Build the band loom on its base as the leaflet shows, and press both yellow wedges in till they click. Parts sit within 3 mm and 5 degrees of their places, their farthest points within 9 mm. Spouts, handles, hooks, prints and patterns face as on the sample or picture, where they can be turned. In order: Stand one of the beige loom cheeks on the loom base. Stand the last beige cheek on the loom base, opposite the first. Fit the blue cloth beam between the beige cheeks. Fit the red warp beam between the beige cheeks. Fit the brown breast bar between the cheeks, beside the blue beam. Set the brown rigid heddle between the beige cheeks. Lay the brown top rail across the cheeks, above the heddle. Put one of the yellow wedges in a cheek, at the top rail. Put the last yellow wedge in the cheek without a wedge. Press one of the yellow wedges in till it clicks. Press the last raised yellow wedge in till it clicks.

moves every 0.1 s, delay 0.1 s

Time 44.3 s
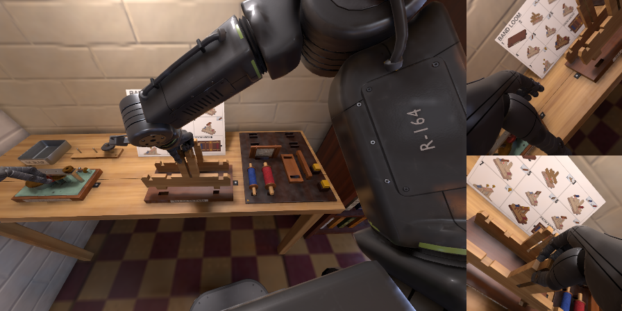C546 R458580326501600496500504600009t512529605i519551603m503551601r492534555l482533549e526502302 L385572289500600500482500402081t513510603i518411604m503410605r489410602l476412586e373555197 E486546

hold
hold
hold
R502501499499499500500
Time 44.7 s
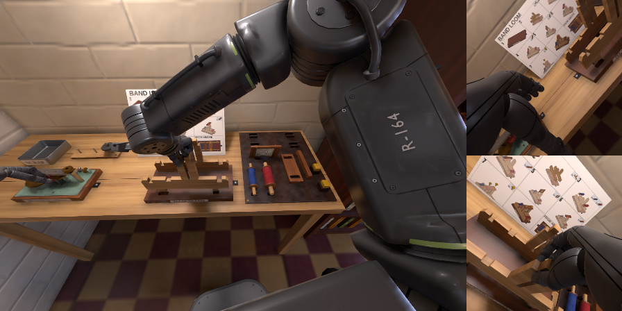C546 R457582326501600496500504600009t512529605i519551603m503551601r492534555l482533549e526503303 L385572289500600500482500402081t513510603i518411604m503410605r489410602l476412586e373555197 E486546

R503502499498499500500
R503503499
R502503499498499501500
R501504499
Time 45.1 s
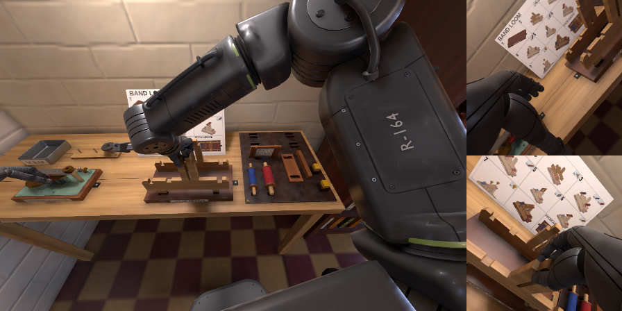C546 R458583326501600494499506600009t512529605i519551603m503551601r492534555l482533549e526504304 L385572289500600500482500402081t513510603i518411604m503410605r489410602l476412586e373555197 E486546

R501504499
R501504499500500500500
R502505499
R502507499
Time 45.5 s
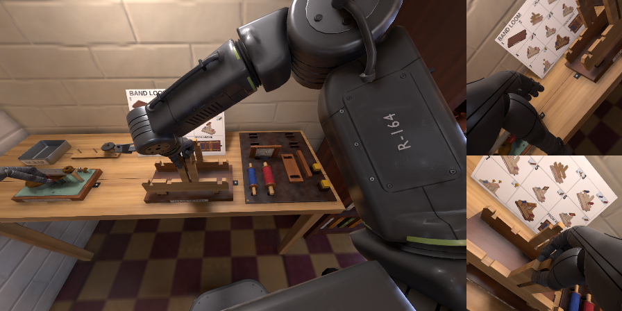C546 R458585326500600493498507600009t512529605i519551603m503551601r492534555l482533549e526505305 L385572289500600500482500402081t513510603i518411604m503410605r489410602l476412586e373555197 E486546

R502509499
hold
hold
hold
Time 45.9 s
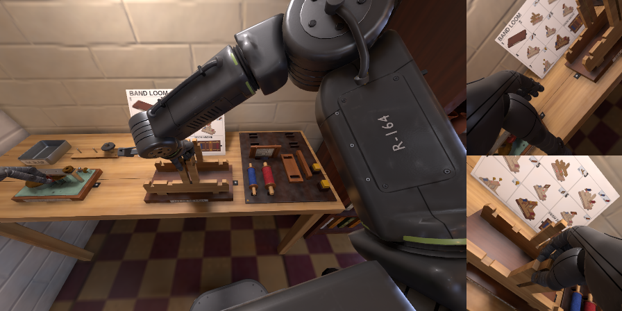C546 R458587326501600493498507600009t512529605i519551603m503551601r492534555l482533549e526505305 L384572289500600501482501402081t513510603i518411604m503410605r489410602l476412586e373555198 E486546

hold
R501507499
R501511499e497511506
R501515499500500499500e497515509
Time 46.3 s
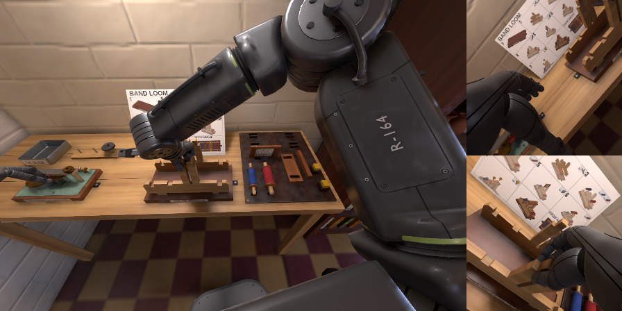C546 R458588326501600493498507600009t512529605i519551603m503551601r492534554l482533549e525506306 L384572289500600501482501402081t513510603i518411604m503410605r489410602l476412586e373555198 E486546

R501517500e498517511
R501517500
R501515500
hold
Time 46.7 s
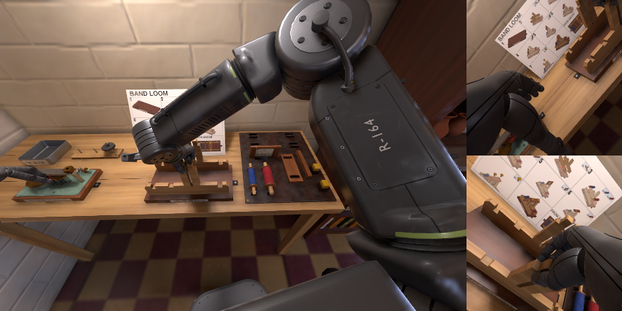C546 R458591327502600494498506600009t512528606i519550603m503550600r492535552l482533549e525510309 L384572289500600501482501402081t513510603i518411604m503410605r489410602l476412586e372555198 E486546

hold
R501506499 L500500501499500500500
R501500499r500500503
R501499499
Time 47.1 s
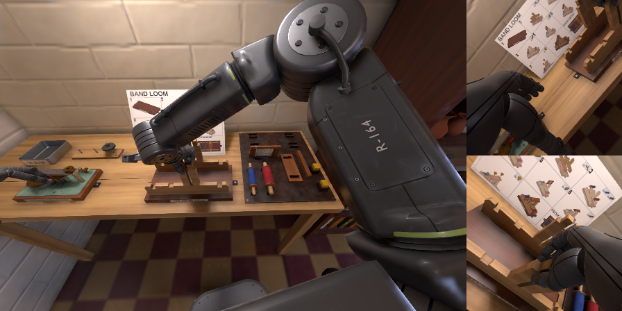C546 R458591327502600493498507600009t512528606i519550603m503549600r492535551l482533549e525510309 L384572290500600500482500402081t513510603i518411604m503410605r489410602l476412586e372555198 E486546

hold
hold
hold
R501500499500500501500
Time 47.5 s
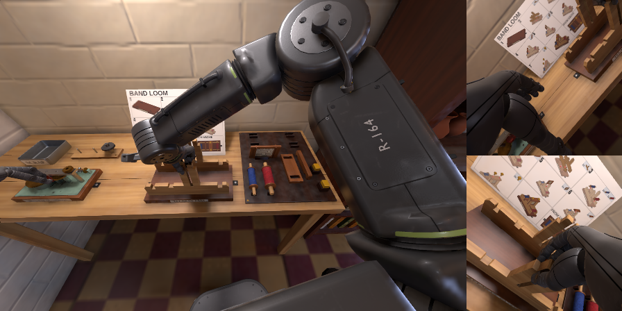C546 R458591326502600493498507600009t512528606i519550603m503550601r492535552l482533549e525510308 L384572289500600500482500402081t513510603i518411604m503410605r489410602l476412586e373555198 E486546

hold
Rt500511497i500497499m500497499
Rt500504499i500499499m500499499r500500501
Rt500499500i500501500m500501500r500500501
Rt500499500i500501500m500501500r500500501
Rt500498499i500502500m500502500r500500501
Rt500498499i500503500m500502500r500500501
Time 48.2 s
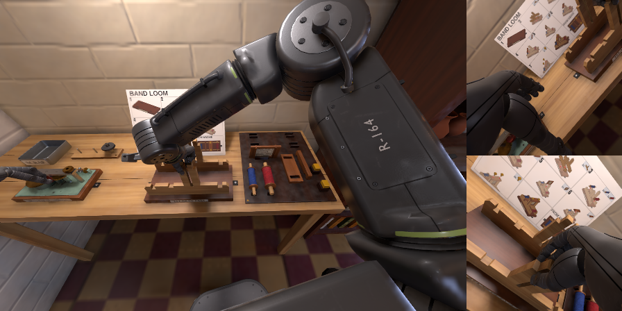C546 R458591326502600493498507600013t512526606i519552603m503552601r492535553l482533549e525510308 L384572289500600500482500402081t513510603i518411604m503410605r489410602l476412586e373555198 E486546

Rt500496500i500504501m500504501r500500501
Ri500501500m500502500r500500501
Ri500499500m500499500r500500501
R501500499i500497500m500497500r500500501
Ri500497500m500496500r499500500
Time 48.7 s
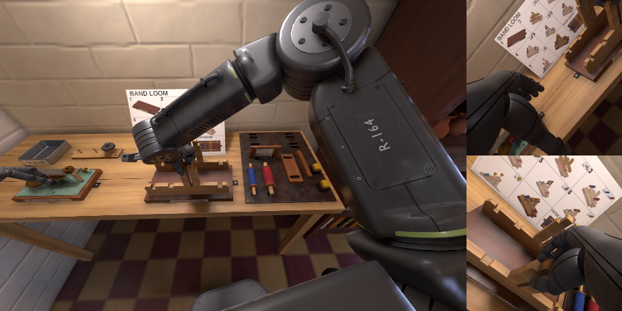C546 R458591326502600493498507600019t512522606i519554603m503554601r492535553l482533549e525510308 L384572289500600500482500402081t513510603i518411604m503410605r489410602l476412586e373555198 E486546

Rr499500500
Rr500500501
Rr501500500
Rm500499499
hold
Rm500498499r500500501
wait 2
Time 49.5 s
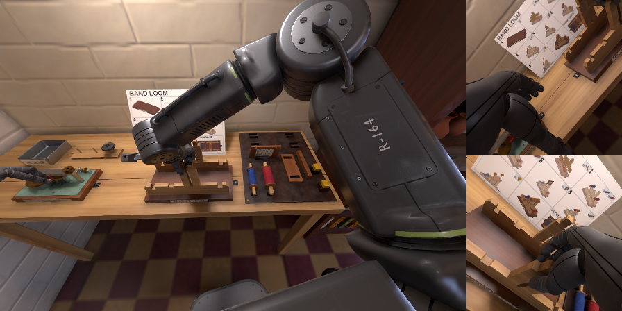C546 R458591326502600493498507600016t512522606i519551603m503550601r492535553l482533549e526510308 L384572289500600500482500402081t513510603i518411604m503410605r489410602l476412586e373555198 E486546

Rm501499500
R501499499t500502500i500498500m501497500
R501490499t500494499i500506501m501505502r499500502
R502478499t501488499i501514501m501516503
R504466500500497501500i501515501m502519503
R508460501500492501500m501512502r500499501
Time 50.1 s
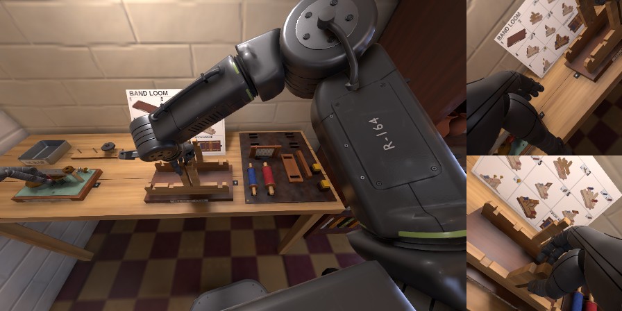C546 R458586326501600493498507600037t513513605i520562605m504563604r491535554l482533550e528508307 L384572289500600500482500402081t513510603i518411604m503410605r489410602l476412586e373555198 E486546

R515464503500487501500t500498500i500505501e531484497
R524473505500483501500m500501501
R532485507501481501500
R537496509501478501500
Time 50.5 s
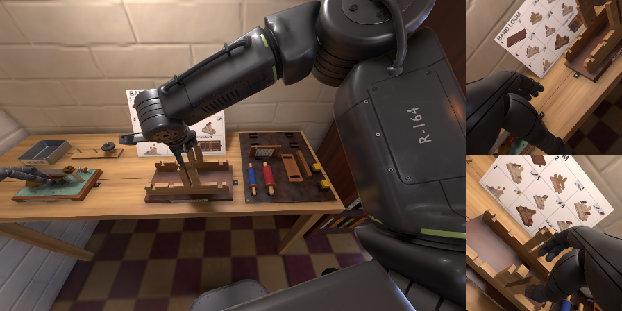C546 R465576328501600494479506598044t513511605i520568606m505568605r491534555l482533550e539504307 L384572289500600500482500402081t513510603i518411604m503410605r489410602l476412586e373555198 E486546

R539504510501476501500
R539509509500475501500
R538513508500475501500e553516505
R536515507500475501500e550517503
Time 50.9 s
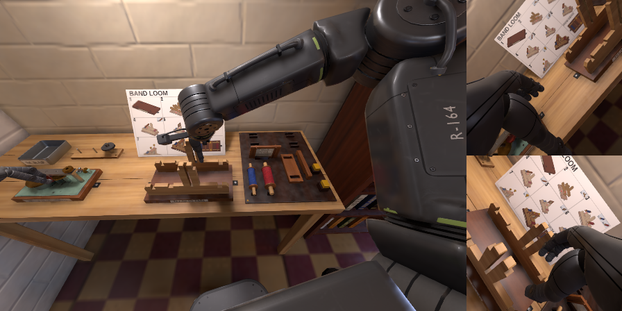C546 R475578331502600495457505590044t513511605i520568606m505568605r491534555l482533550e556507309 L384572289500600500482500402081t513510603i518411604m503410605r489410602l476412586e373555198 E486546

R534517507501475501500
R533517507501475501500
R532518507501475501500
R531518507500475501500
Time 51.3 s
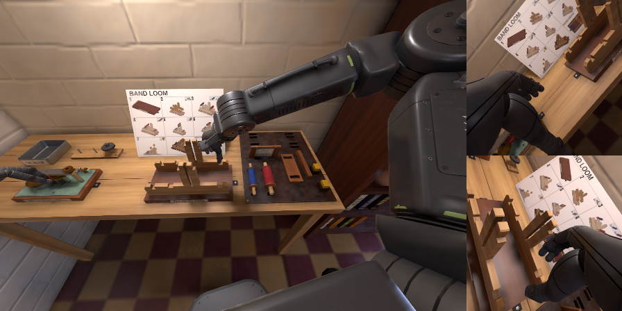C546 R485584333502600496434504575044t513511605i520568606m505568605r491534555l482533550e571513310 L384572289500600500482500402081t513510603i518411604m503410605r489410602l476412586e373555198 E486546

R531520507500474501500
R530520507500474501500
R531521507501474501500e534533496
R531521507501475501500e533534495
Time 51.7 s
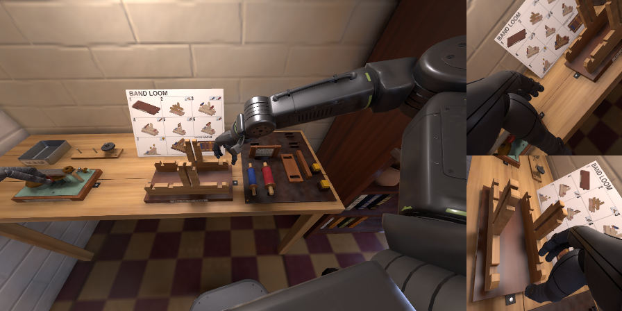C546 R494590336502600497416504554044t513511605i520568606m505568605r491534555l482533550e582521309 L384572289500600500482500402081t513510603i518411604m503410605r489410602l476412586e372555197 E486546

R531522507501475502500
R531523508501475502500
R532526508501474502500
R532527508501474501500
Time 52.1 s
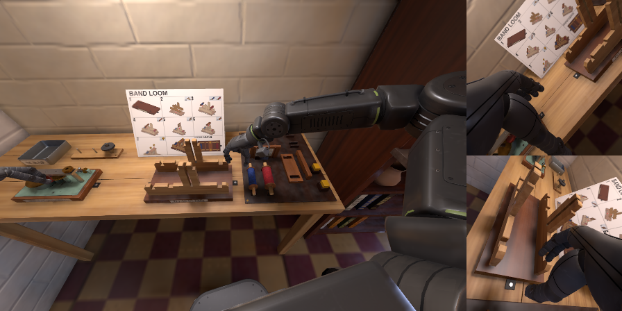C546 R503597338501600498405502530044t513511605i520568606m505568605r491534555l482533550e592532307 L384572289500600500482500402081t513510603i518411604m503410605r489410602l476412586e372555198 E486546

R533530508501475501500
R532531507501476501500
R529531506501480501500
R525530505501484501500
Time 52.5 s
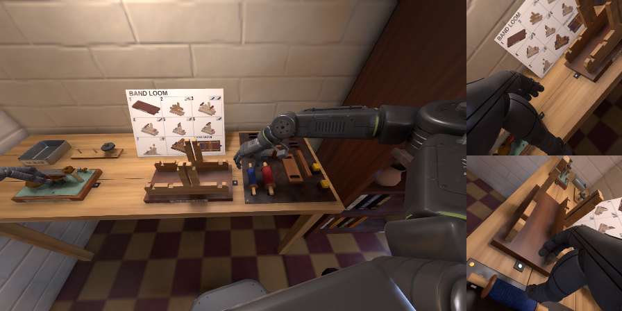C546 R514608341500600499400500503044t513511605i520568606m505568605r491534555l482533550e596542305 L384572289500600500482500402081t513510603i518411604m503410605r489410602l476412586e372555197 E486546

R518523503 L501499499
R510514502
hold
R502502500500499500500
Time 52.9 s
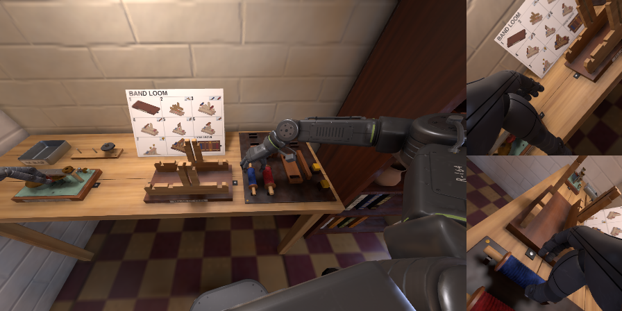C546 R517613342500600499400500497044t513511605i520568606m505568605r491534555l482533550e597546304 L384572289500600500482500402081t513510603i518411604m503410605r489410602l476412586e372555197 E486546

hold
hold
R500499499
hold
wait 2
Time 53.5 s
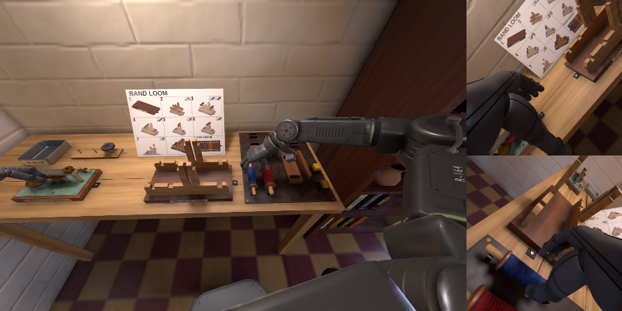C546 R517613342500600499400500496044t513511605i520568606m505568605r491534555l482533550e597546305 L384572289500600500482500402081t513510603i518411604m503410605r489410602l476412586e372555198 E486546

R500499499
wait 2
R499507499
R499514499501500500500e495501504
R499522499
R500526499
